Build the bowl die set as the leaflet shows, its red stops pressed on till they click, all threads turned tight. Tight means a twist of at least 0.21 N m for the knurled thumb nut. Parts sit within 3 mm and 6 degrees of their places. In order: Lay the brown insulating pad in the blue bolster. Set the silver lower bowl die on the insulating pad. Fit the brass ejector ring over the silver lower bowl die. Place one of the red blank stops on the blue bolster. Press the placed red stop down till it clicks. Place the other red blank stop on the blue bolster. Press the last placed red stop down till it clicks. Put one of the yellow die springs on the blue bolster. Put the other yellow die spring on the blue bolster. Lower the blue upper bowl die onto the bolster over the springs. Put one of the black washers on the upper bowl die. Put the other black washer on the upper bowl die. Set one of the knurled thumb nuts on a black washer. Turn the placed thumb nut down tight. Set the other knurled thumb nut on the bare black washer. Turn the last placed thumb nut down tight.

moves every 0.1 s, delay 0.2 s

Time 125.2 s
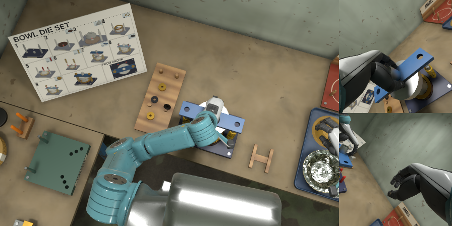C574 R607796317483586548476449583019t515530625i523564625m506564625e648746210 L530821337500600500469500405041t513481624i519425625m504425625e460811304

L500514500499501501500
L500513500
L500512500
L500510500
L500504500
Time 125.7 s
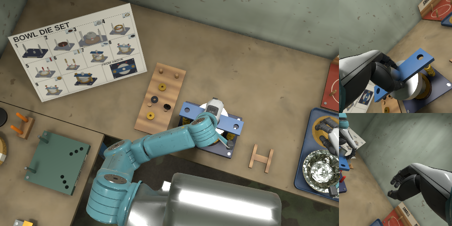C574 R607796317483586548476449583019t515530625i523564625m506564625e648746210 L530827337500600499468499405041t513481624i519425625m504425626e458812302

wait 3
Lt506454480
hold
L501496499
hold
hold
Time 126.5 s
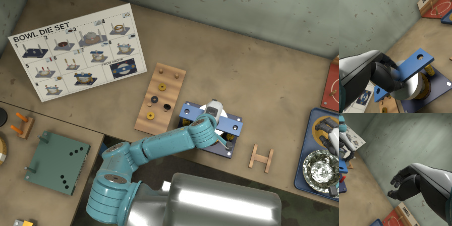C574 R607796317483586548476449583019t515530625i523564625m506564625e648746210 L530831337500600499468499405041t513481624i519425625m504425626e457813301

hold
L500497500
L499499500
L499501500
L499503500
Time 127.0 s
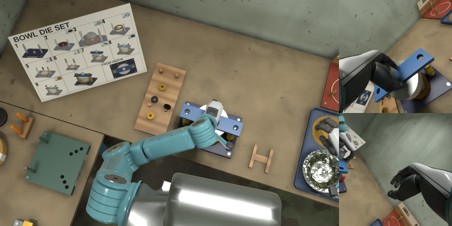C574 R607796317483586548476449583019t515530625i523564625m506564625e648746210 L530831337500600499468499405041t513481624i519425625m504425626e457813301

L500503500
L500502500t507453480
L500502499
L499502499
L499502500
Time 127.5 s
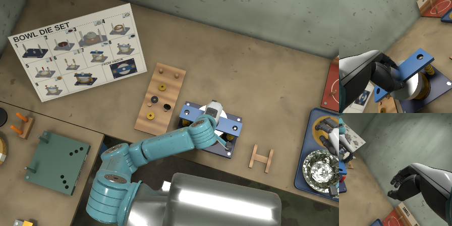C574 R607796317483586548476449583019t515530625i523564625m506564625e648746210 L530834338500600499468499405041t513481624i519425625m504425626e456813300

L500502500
L501502500
L500502499
L500502499
L500503500e497500502
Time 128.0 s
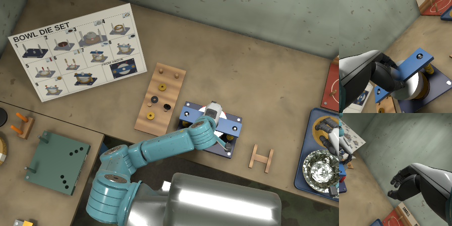C574 R607796317483586548476449583019t515530625i523564625m506564625e648746210 L530837338500600499468499405041t514481624i519425625m504425625e455813299

L500503500
L500502500
L500500500
hold
hold
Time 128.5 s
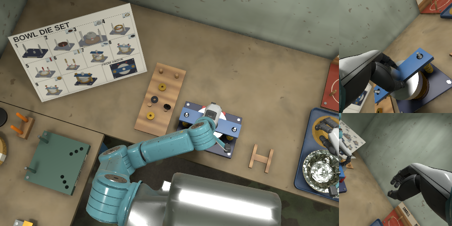C574 R607796317483586548476449583019t515530625i523564625m506564625e648746210 L530840338499600499468499405041t514481624i519425625m504425625e454814299

hold
L500501499t502474494i501517497m500509498
Lt499500500i500501500m500501500
Lt500501500i500499500m500499500
Lt500501500i499499500m500498500
Lt500501500i499498500m500498500
Lt500501500i500497500m500497500
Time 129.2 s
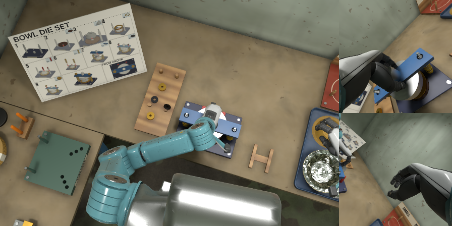C574 R607796317483586548476449583019t515530625i523564625m506564625e648746210 L530840337500600499468499405045t514484625i520424625m504424626e454814298

Lt501508499i501491500m500493500
Lt501509500i501489500m500491500
Lt501507500i501493500
Lt500502500i501499500m501494499
Lt500499500i501502500m501496499
Li501502500
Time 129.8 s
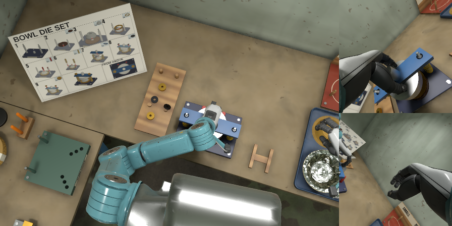C574 R607796317483586548476449583019t515530625i523564625m506564625e648746210 L530840337500600499468499405063t515492624i520413626m504415626e454814298

Lm500502500
Lm500504501
hold
L500495500
L500488500
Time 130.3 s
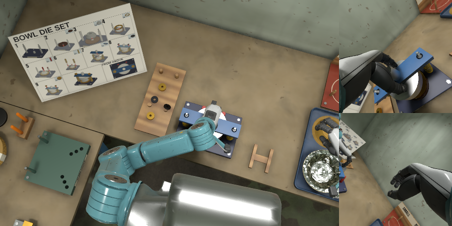C574 R607796317483586548476449583019t515530625i523564625m506564625e648746210 L530840337499600499468499405062t515492624i521415626m505413625e454814298

L500479501
L500472501
L500470500
L500473500
L500481500
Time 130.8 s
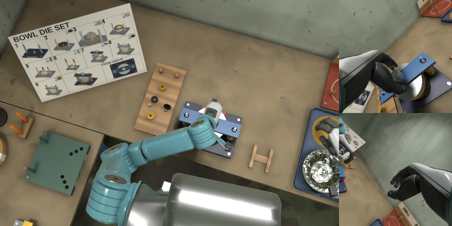C574 R607796317483586548476449583019t515530625i523564625m506564625e648746210 L530832338500600499468499405061t515492624i521415626m505415626e456813301

L500492500
hold
hold
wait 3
L501501500
hold
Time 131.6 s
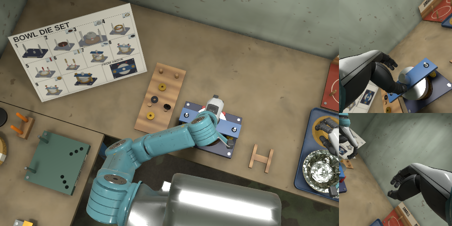C574 R607796317483586548476449583019t515530625i523564625m506564625e648746210 L530824337500600499468499405061t515492624i521415626m505415626e459811303

L500500500
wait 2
Lt500502500i499497500m500505498
Lt500508501i498490501m500519489
Lt500516500i495484500m501538468
Lt500518499i495483498m501535460
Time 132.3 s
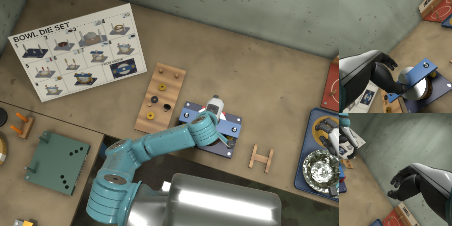C574 R607796317483586548476449583019t515530625i523564625m506564625e648746210 L530824337500600499468499405061t515492624i521413626m505418625e459812303

Lt500513498m502521461
hold
hold
Lm500500497
L498500501500501500500t500497501i499503501
